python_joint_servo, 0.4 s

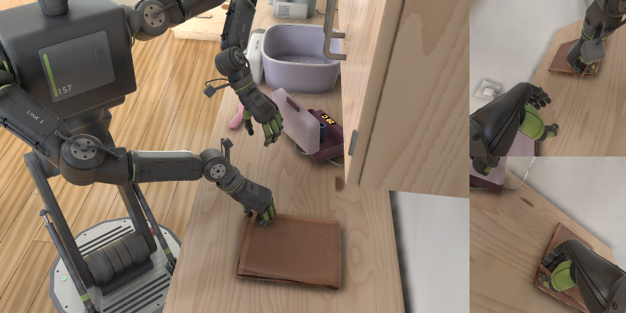R joints 66 -18 -95 49 -125 42 -146, 475 258 30, -6 6 -100, 69 72 1, 16, tips 15 30 125, 21 61 126, 4 62 126, -12 62 122, -28 63 109. L joints 33 98 -57 141 35 -58 74, 337 374 146, -1 10 -100, -98 -17 -1, 46, tips 15 -16 124, 21 -77 126, 4 -78 125, -12 -78 122, -27 -80 109. Torso joints 442. Camera 1118 -301 991, -59 45 -67, 60 80 0
right.servo_j([1.144, -0.310, -1.660, 0.855, -2.190, 0.725, -2.552])
right.gripper.move(0.016)
right.move_thumb(0.015, 0.030, 0.125)
right.move_index(0.021, 0.061, 0.126)
right.move_middle(0.004, 0.062, 0.126)
right.move_ring(-0.012, 0.062, 0.122)
right.move_little(-0.028, 0.063, 0.109)
left.servo_j([0.571, 1.717, -0.997, 2.455, 0.607, -1.020, 1.289])
left.gripper.move(0.046)
left.move_thumb(0.015, -0.016, 0.124)
left.move_index(0.021, -0.077, 0.126)
left.move_middle(0.004, -0.078, 0.125)
left.move_ring(-0.012, -0.078, 0.122)
left.move_little(-0.027, -0.080, 0.109)
torso.move(0.442)

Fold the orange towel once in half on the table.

right.servo_j([1.153, -0.377, -1.635, 0.726, -2.079, 0.772, -2.678])
right.gripper.move(0.000)
right.move_thumb(0.016, 0.044, 0.121)
right.move_index(0.021, 0.053, 0.123)
right.move_middle(0.004, 0.057, 0.124)
right.move_ring(-0.012, 0.054, 0.122)
right.move_little(-0.028, 0.057, 0.109)
left.servo_j([0.572, 1.716, -0.997, 2.456, 0.608, -1.022, 1.289])
